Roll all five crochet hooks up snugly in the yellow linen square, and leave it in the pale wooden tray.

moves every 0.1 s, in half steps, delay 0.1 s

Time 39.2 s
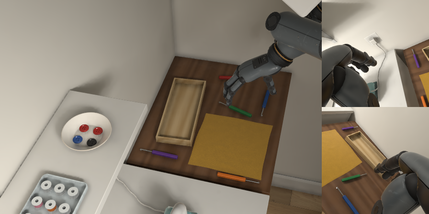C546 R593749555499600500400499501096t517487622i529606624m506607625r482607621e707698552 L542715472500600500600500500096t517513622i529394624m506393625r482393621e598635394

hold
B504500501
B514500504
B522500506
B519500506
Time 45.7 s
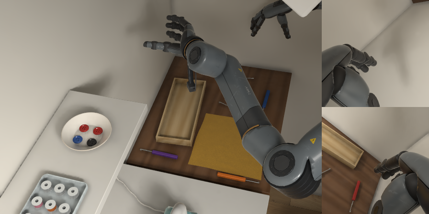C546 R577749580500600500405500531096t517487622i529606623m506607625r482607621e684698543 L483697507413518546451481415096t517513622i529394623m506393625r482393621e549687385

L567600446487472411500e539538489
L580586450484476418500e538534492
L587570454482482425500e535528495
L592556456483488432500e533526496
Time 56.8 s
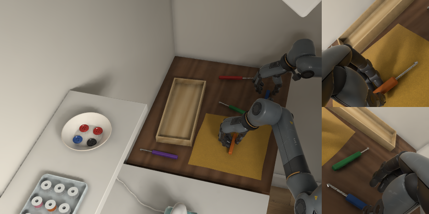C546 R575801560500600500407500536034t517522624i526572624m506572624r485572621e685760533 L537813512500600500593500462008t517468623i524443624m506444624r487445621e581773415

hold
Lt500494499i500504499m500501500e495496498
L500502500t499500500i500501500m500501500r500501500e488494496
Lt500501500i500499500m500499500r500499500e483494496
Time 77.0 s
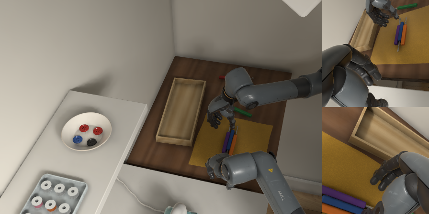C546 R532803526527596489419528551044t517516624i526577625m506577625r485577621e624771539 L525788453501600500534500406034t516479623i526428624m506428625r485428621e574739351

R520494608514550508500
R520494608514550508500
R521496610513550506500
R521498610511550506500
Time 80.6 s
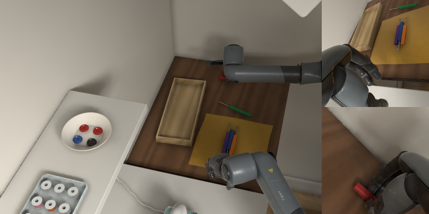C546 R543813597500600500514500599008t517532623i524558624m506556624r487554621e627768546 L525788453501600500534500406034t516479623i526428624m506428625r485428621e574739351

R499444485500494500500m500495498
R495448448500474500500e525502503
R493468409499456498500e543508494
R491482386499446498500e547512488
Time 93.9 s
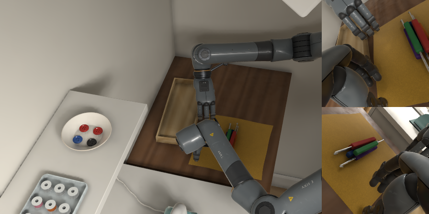C546 R519807543500600500500500400035t517521624i526572624m506572625r485572621e602750556 L505808496500600500497500400030t517477623i526430624m506430625r485429621e548750397

R501514497 L503514501
R502526495 L503526503
R501532497 L501532504
R499528498 L499526503
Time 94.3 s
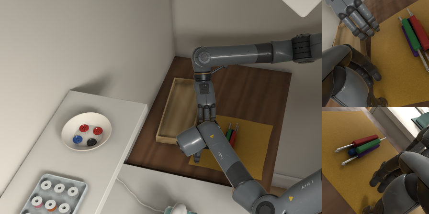C546 R520811543500600500500500400035t517521624i526572624m506572625r485572621e602751556 L505812497500600500497500400030t517477623i526430624m506430625r485429621e549751398

R500516500 L500516500
R502508499t500501500 L502508499
Lm500499500
hold
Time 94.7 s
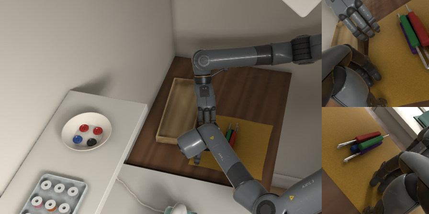C546 R519813542500600500500500400035t516520624i526572624m506572625r485572621e601751555 L505814497500600500497500400030t516477623i526430624m506431625r485429621e549751400

hold
R500506500t501506500i500496500m500495500r500496500 L498506501t501495500i500504500m500505500r500504500
R500504496 L499504503
R499502492i500496500m500495500r500496500 L498502507i500504500r500504500
R499502492t500506500i500496500m500495500r500496500 L499502509t500496500i500504500m500505500r500504500
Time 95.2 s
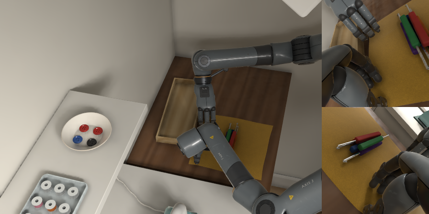C546 R519813542500600500500500400028t517524624i526569624m506568625r485569621e601751555 L505814498500600500497500400024t517474623i525434624m506434624r486433621e549751400

R499502492t500505500i500496500m500495500r500496500 L498502507t500496500i500504500m500505500r500504500
R501502491t500505500i500496500m500495500r500496500 L500500506t500496500i500504500m500505500r500504500
R501500491t500506500i500496500m500494500r500496500 L500500506t500496500i500504500m500505500r500504500
R499500492t500506500i500496500m500495500r500496500 L500502506t500496500i500504500m500505500r500504500
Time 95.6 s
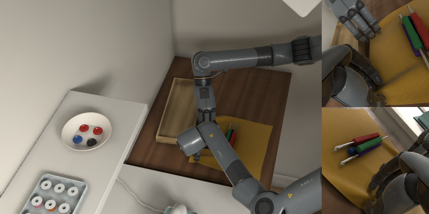C546 R519813540500600500500500400017t517529624i525564624m506562625r486564621e601752554 L505814499500600500497500400014t517470624i525438624m506440624r486438621e549751401

R500502494t500506500i500496500m500494500r500496500 L500502506t500496500i500504500m500505500r500504500
R500502496t500506500i500496500m500494500r500496500 L500502504t500495500i500505500m500505500r500504500
R500502496t500506500i500495500m500494500r500496500 L499502503t500495500i500505500m500505500r500504500
Rt500506499i500495500m500494499r500496500 Lt500495500i500505500m500505500r500505500
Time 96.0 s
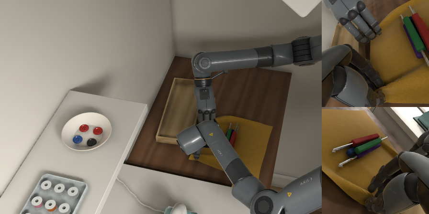C546 R519813539500600500500500400004t517536624i525559625m506554625r486559621e602752554 L505814500500600500497500400004t517465624i524444625m506446625r486442621e549751402

Rt500507499i500495500m500494499r500496500 Lt500495500i500505500m500505500r500505500
Ri500495500r500496500 L500502500t500495500i500505500m500505500r500505500
Rt500505500i500495500r500496500 Lt500494500i499506499r500505500
Rt500501499i499494499m500499499r500495500 Lt500492499r500505500
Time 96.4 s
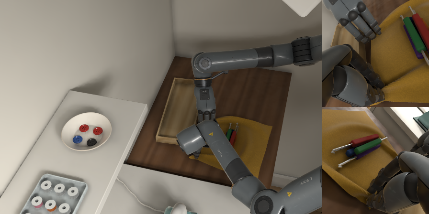C546 R519813538500600500500500400000t517539624i524554625m506551626r487554621e602752554 L505814501500600500497500400000t517463625i524448625m506450626r487448621e549751403

Rt500503499m500498499r500495500 Lt501488497i499507498m500504498
Rt502521492i499489495m500493496r500495500 Lt503472488i499516493m500509495
Rt505535484i499482491m500489494 Lt506459478i498524488m500513492
R503498501500506500500t507544475i498476487m500486492 L503498497500506500500t507457475i498526486m500514491
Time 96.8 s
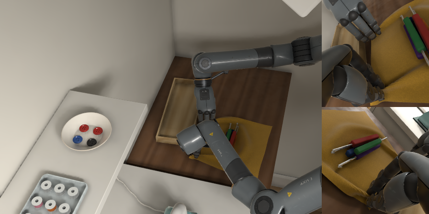C546 R519813538500600500500500400000t516539624i524552625m506551625r487548621e602752554 L505813501500600500497500400000t516461625i524449625m506450626r487452621e549751403

R512482498500526500500 L512484493500524500500
R521466492502542499500t507542476 L521468492500538500500
R524462491500542500500 L523460493500538500500
R521468494500534500500 L521466494500532500500
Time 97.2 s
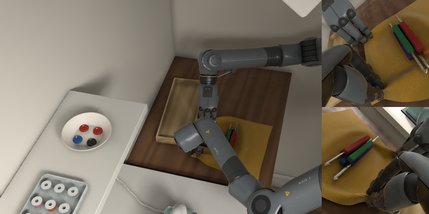C546 R522809537500600501479501402000t516541624i524553625m506551625r487547621e610755556 L508809499500600500478500402000t516460624i524449625m506450625r487453621e547749402

R512484498500520500500 L509482496500518500500
R502498499
hold
Rm500485492
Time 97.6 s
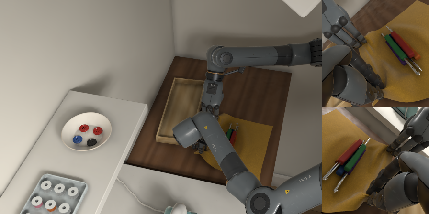C546 R524806537500600500467500406000t516541624i524553625m506551625r487547621e617758558 L510806499500600500467500405000t516460624i524449625m506450626r487453621e545747402

hold
hold
hold
hold
hold
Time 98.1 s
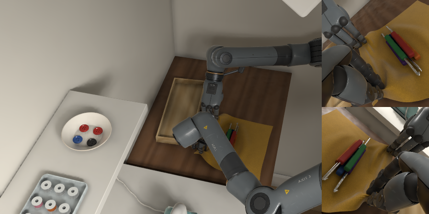C546 R524806537500600500467500405000t516541624i524553625m506551625r487547621e617758558 L510806499500600500468500405000t516460624i524449625m506450626r487453621e545747402

hold
hold
hold
hold
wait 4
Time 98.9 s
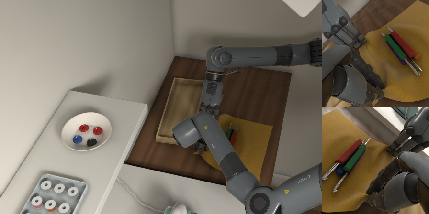C546 R524806537500600500467500405000t516541624i524553625m506551625r487547621e617758558 L510806499500600500468500405000t516460624i524449625m506450626r487453621e545747402

hold
hold
hold
hold
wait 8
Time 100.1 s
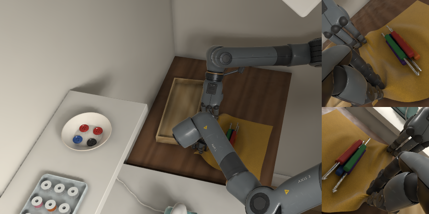C546 R524806537500600500467500405000t516541624i524553625m506551625r487547621e617758558 L510806499500600500468500405000t516460624i524449625m506450626r487453621e545747402

hold
hold
hold
hold
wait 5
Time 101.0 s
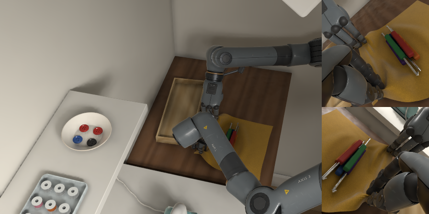C546 R524806537500600500467500405000t516541624i524553625m506551625r487547621e617758558 L510806499500600500468500405000t516460624i524449625m506450626r487453621e545747402

hold
hold
hold
R522484491502500506500 L522486491502500506500
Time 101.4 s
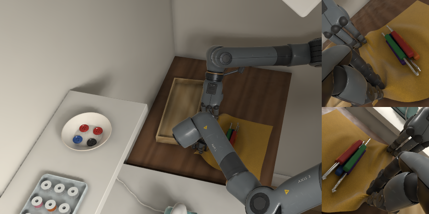C546 R524806537500600500467500405000t516541624i524553625m506551625r487547621e617758558 L510806499500600500468500405000t516460624i524449625m506450626r487453621e545747402

R544472485505500513500 L545472483505500513500
R559470480505500519500 L558468478507500519500
R562474478507500523500 L562474478507500523500
R563486480509500529500 L562486478509500529500
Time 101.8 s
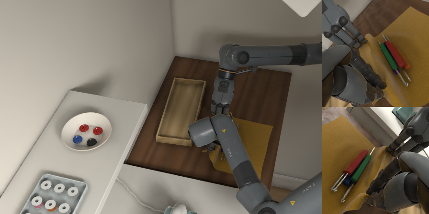C546 R533801534489599504467500405000t516541624i524553625m506551625r487547621e628760560 L519801495489599504468500405000t516460624i524449625m506450626r487453621e548748392

R562498478510500532500 L562500478512502532500
R564512478512500536500 L562514478514500536500
R561524479514500537500 L561524479512500538500
R547530484511500530500 L547530484510500532500
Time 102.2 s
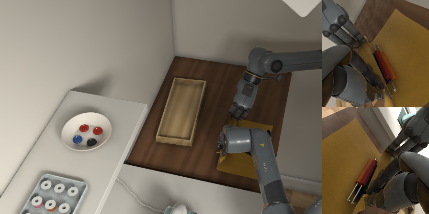C546 R546801529465593512467500405000t516541624i524553625m506551625r487547621e652761557 L531802491465593512468500405000t516460624i524449625m506450625r487453621e559753379

R532534488508500521500e562502466 L532534490508500521500
R519538493505500513500e541502472 L521538494505500513500
R513534495503500507500e527500481 L513534495503500507500
R509520496e514500491 L507520497501500504500
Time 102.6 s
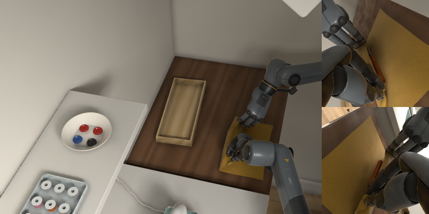C546 R552808527452586517467500405000t516541624i524553625m506551625r487547621e667761551 L538808489452586517468500405000t516459624i524448625m506450625r487453621e572760374

hold
R500502500500500500500 L502502499
hold
hold
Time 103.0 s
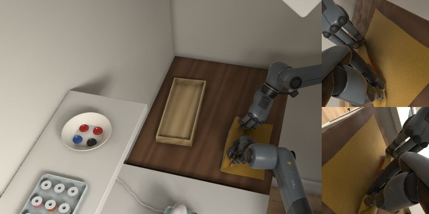C546 R553810527451585517467500405000t516541624i524553625m506551625r487547621e669761549 L539810489451585517468501405000t516459624i524448625m506450625r487453621e574761373

hold
hold
hold
hold
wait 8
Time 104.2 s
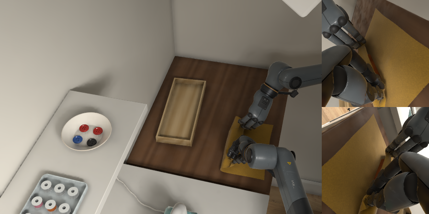C546 R552810527451585517467500405000t516541624i524553625m506551625r487547621e669761549 L539810489451585517468501405000t516459624i524448625m506450625r487453621e574761373

hold
hold
hold
hold
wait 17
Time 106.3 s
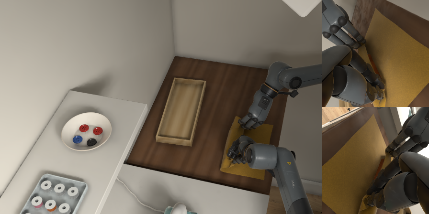C546 R552810527451585517467500405000t516541624i524553625m506552625r487547621e669761549 L539810489451585517468501405000t516460624i524448625m506450625r487453621e574761373

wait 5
Rt507540477i498477488m500486492r500501500 Lt507460477i498526487m500514492r500499500
R501502502t505526487i499488494m500495496r499507501 Lt505474487i499514494m500505496r499493501
Rt502499497i501508500m500511499r499517501 Lt502501497i501494499m500488500r498482502
R500500500t501481500i502518500m500517500r498519501 Lt501517500i502481500m500480500r498480501
R499496498t501478500i502519499m500515499r498518499 L498498501t501521500i502480500m500481500r499488499
R504492499t500480501m500512500r499509499 L502494499i502483499m500488499r499492499
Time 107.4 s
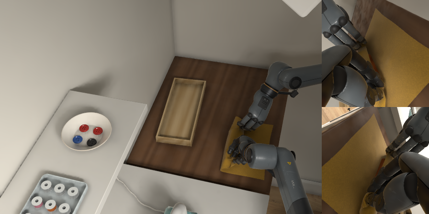C546 R553810527451585517467501405005t517539622i525560625m506561625r486562622e669761549 L539810489451585517468500405005t517462622i524443625m506440625r486437622e574761373

R514476497499500496500t500493500i500505500m500506500r500505499 L512476493499500496500t500508500i501494499r499494499
R526460494496500489500r500502500 L525460488496500491500t500501500i500499500
R538460494490498474500i500499500 L538460481490498474500r500498500
R548474497486496458500i500499500e482486532 L548474475485498456500
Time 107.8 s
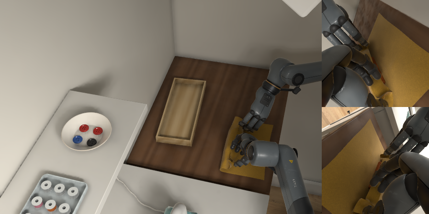C546 R556805526454587516467500405035t517521623i526573625m506572625r485572621e671760551 L541806487454587516468500405036t517480623i526427624m506428624r485428621e573759372

R551498498484496448500 L551498472483498449500
R549518499483496449500 L551518472483498449500
R542526497486498458500 L544526475486498458500
R531524497490498468500 L531524482490498468500
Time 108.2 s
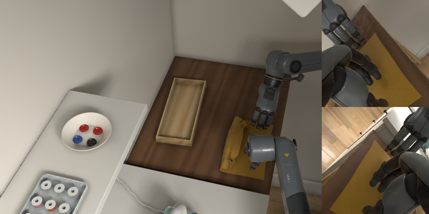C546 R567804525485599505470500405034t517521623i526572625m506572625r485572621e666757557 L553805481485599505469500405035t517479623i526428625m506428624r485428621e568754370

R519514499 L518514491495498481500
R506506500498500494500
R500502500499500498500
R500500500
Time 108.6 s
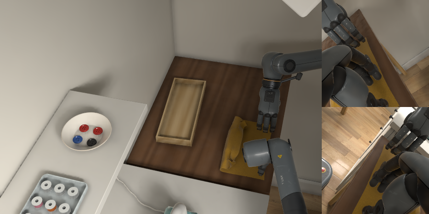C546 R572808525500600500471500404034t517521623i526572625m506572625r485572621e664757559 L558808479500600500471501404035t517479623i526428625m506428624r485428621e567754370

R500500500 L500502500
R500512500 L501514502
R502524499 L502524506
R502526499 L502526506
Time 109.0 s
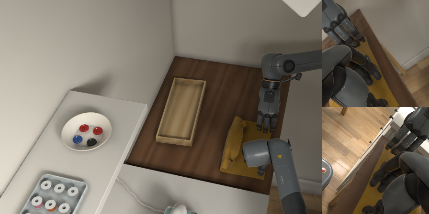C546 R572809525500600500471500404034t517521623i526572625m506572625r485572621e664757559 L558809479500600500471500404035t517479623i526428625m506428624r485428621e567754370

R500522500 L501524502
R500514500 L500516500
hold
L500504500
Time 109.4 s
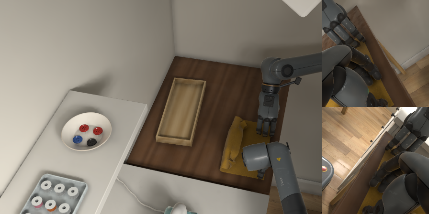C546 R572813525500600500471500404034t517521623i526572625m506572625r485572621e663758558 L558814480500600500471501404035t517479623i526428625m506428624r485428621e568756371

hold
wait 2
R500502500 L500502500
R500504500
R500506500
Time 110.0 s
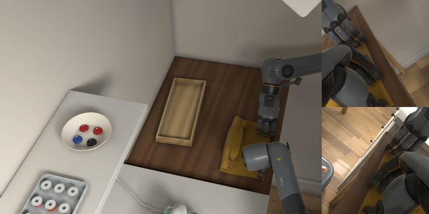C546 R572813525500600500471500404034t517521623i526572625m506572625r485572621e664758558 L558814480500600500471500404035t517479623i526428625m506428624r485428621e568756371

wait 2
Lt501499501
hold
Lt501499500
Rm500499500 Lt501499500
L500502500500500500500
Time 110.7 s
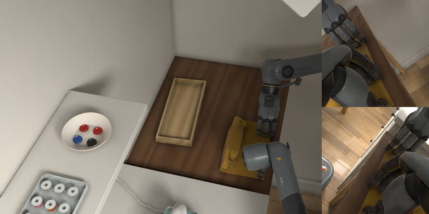C546 R572814525500600500471500404034t517521623i526572625m506572624r485572621e664758558 L558814480500600500471500404035t517479624i526428625m506428624r485428621e568756371

Rt499501500
R499504498t500505500i500496500m500495500r500495500 Lt500493500i499505500m500504501r500505500
R499504496 L502502506
R497502493i500495500m500495500r500495500 L504500509i499506500m500505500r500506500
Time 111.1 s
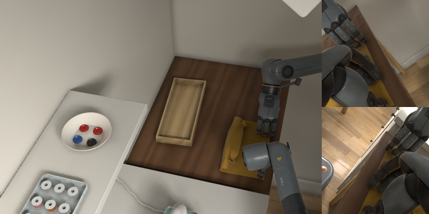C546 R572814524500600500471500404030t517523623i526570625m506569624r485570621e664758558 L558814480500600500471500404030t517476624i526430625m506429625r485430621e568756371

R496502491t500504500i500495500m500495500r500495500 L504500509t500494500i499506500m500506500r500506500
R496502491t500504500i500496500m500495500r500495500 L504502509t500494500i499506500m500506500r500506500
R496502491t500504500i500496500m500495500r500495500 L504502509t500494500i499506500m500505500r501506500
R496500491t500504500i500496500m500495500r500495500 L503502507t500493500i499506500m500506500r501506500
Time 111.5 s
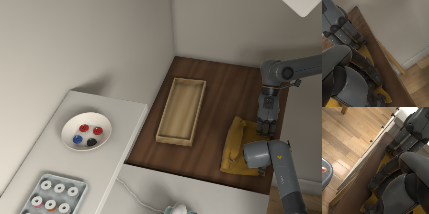C546 R572814523500600500471500404020t517527624i525564624m506563624r486563621e663758557 L559814482500600500471500404016t517470624i525438625m506436625r486438621e568757373

R497502493t500504500i500496500m500495500r500495500 L503502507t500493500i499506500m500506500r501506500
R498502494t500505500i500496500m500495500r500495500 L503502507t500493499i499506499m500506499r501506500
R498502494t500505500i500496500m500495500r500495500 L503502507t500492499i499507499m500506499r501506500
Rt500505500i500495500m500495500r500495500 Lt500493499i499506500m500506500r501506500
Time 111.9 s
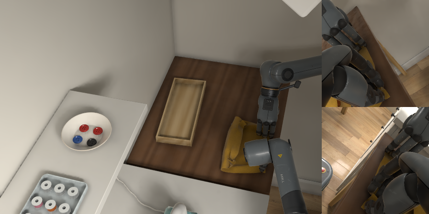C546 R571814521500600500471500404010t517531624i525559625m506557625r487557621e662759557 L560814483500600500471500404002t516463624i524445625m506443625r487445621e568758374

Rt500505500i500495500m500495500r500495500 Lt500494500r501506499
Rt500505500i500495500m500495500r500495500 Lt501493499i499506498m500505500
Rt500505500i500495500m500495500r500495500 Lt501496499i500505499m500502500
Rt500506500i500495500m500495500r500495500 Lt503480493i499513495m500506497r500501500
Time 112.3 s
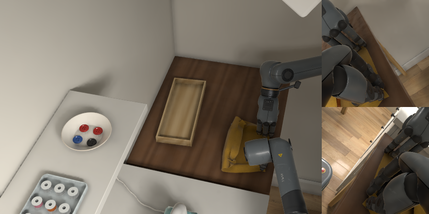C546 R571814521500600500471500404000t517536624i524554625m506551625r487551621e662759557 L560814484500600500471500404000t516461625i524447626m506448626r487451621e568758375

Rt500506499i500495499 Lt505465483i498521490m500510494
Rt500505499m500498499 Lt508456475i498528486m500514492
Rt502520493i499489496m500493496
Rt504534484i498481492m500489494
Rt506543476i498475487m500485492
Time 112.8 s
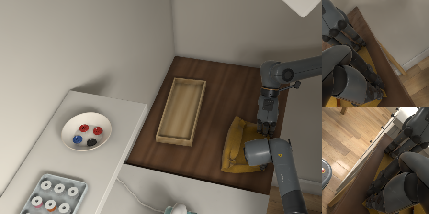C546 R571813521500600500471500404000t517538625i524551625m506550626r487547621e662759557 L560814484500600500471500404000t515459624i524448625m506448625r487452621e568758375

R498498501 L496496501
R489486504 L487484505
R481476507 L479474508
R481472507 L479472506
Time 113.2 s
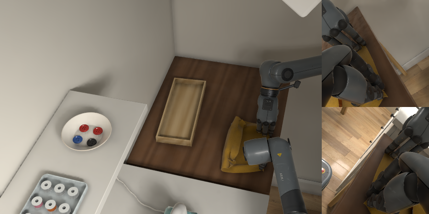C546 R570812521500600500471500404000t516539624i524549625m506550626r487547621e661759557 L559812484500600500471500404000t515459624i524448625m506448625r487452621e567757375

R485478506 L482478505
R493488503
R498496501 L498496501
hold
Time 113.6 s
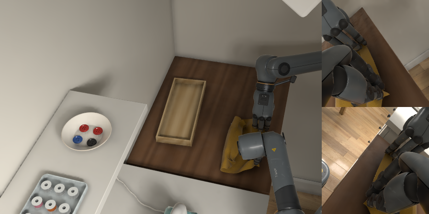C546 R567808522500600500471500404000t516539624i524550625m506550626r487547621e658759559 L555808485500600500471500404000t515459624i524448625m506448625r487452621e564756376

hold
hold
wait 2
R483482506 L483482506
R464464512 L464464512
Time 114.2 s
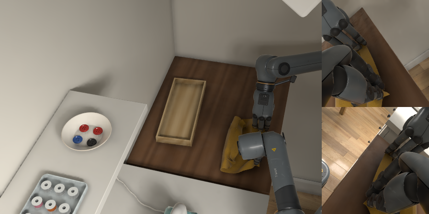C546 R567807522500600500471500404000t516539624i524550625m506550626r487547621e658759559 L555808485500600500471500404000t515459624i524448625m506448625r487452621e564756376

R450458515499502498500 L452458514497500499500
R448462516498502494500 L448462516496500495500
R444470517497500493500 L444468517496500491500
R443478518496500489500 L443478518497500486500
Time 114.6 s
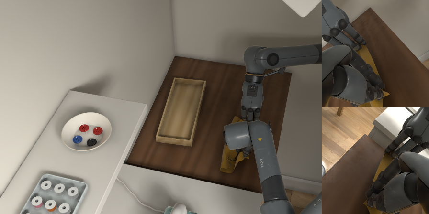C546 R556799525503600499470500405000t516539624i524549625m506550626r487547621e648759561 L545799488503600499471499404000t515459624i524448625m506448625r487452621e557752380

R439490519495500482500 L437490520495500482500
R435502521493500477500 L435502521494500479500
R435514521493500475500 L437514520493500475500
R439522519492500473500 L439522519492500473500
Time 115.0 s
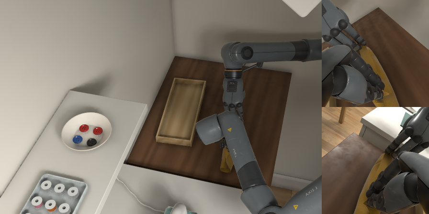C546 R543798529517598495470500404000t516539624i524549625m506550626r487547621e630757562 L532798492517598495470500405000t515459624i524448625m506448625r487452621e550749390

R446528516492500473500 L446528516492498473500
R454530513493500477500 L452532514491498478500
R460532513495502481500 L457534512492500479500
R464534512495502481500 L464534512495500481500
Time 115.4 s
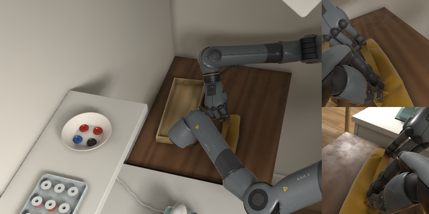C546 R533804532536593489471500404000t516540624i524549625m506550626r487547621e609754558 L521804496536593489471500404000t515459624i524448625m506448625r487452621e545747405

R472536511496500484500 L473534508494500485500
R481532507498500488500 L480532503496500489500
R493520503 L490520502
hold
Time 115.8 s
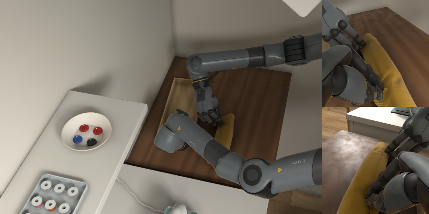C546 R528810534546587485470500405000t516540624i524549624m506550626r487547621e595749551 L516811497546588486470500405000t515459624i524448625m506448625r487452621e544744422

L499500498
hold
hold
hold
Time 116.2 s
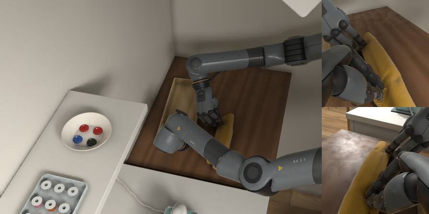C546 R528811534546588486470500405000t516540624i524549624m506550626r487547621e594748551 L516811497546588486470500405000t515459624i524448625m506448625r487452621e544743423

hold
hold
hold
hold
